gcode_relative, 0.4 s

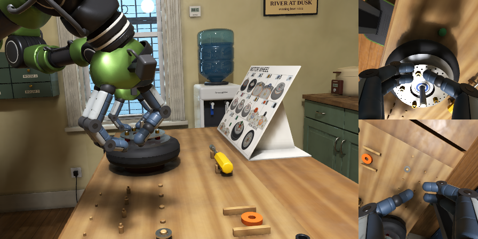R 445 -382 169, 0 0 -100, -85 -52 0, 16, tips 0 -17 130, 12 16 131, -12 16 131. L 417 28 108, 0 0 -100, 94 34 0, 14, tips 0 17 129, 12 -15 130, -12 -15 131. Base. Camera 486 -800 284, 7 98 -18, 100 -8 -4

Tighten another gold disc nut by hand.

T1 G91 G1 X0.0 Y0.0 Z0.0 A0.0 B0.0 C0.0 S16.5
T2 G91 G1 X-1.2 Y-0.1 Z0.3 A-0.1 B0.0 C11.6 S14.5
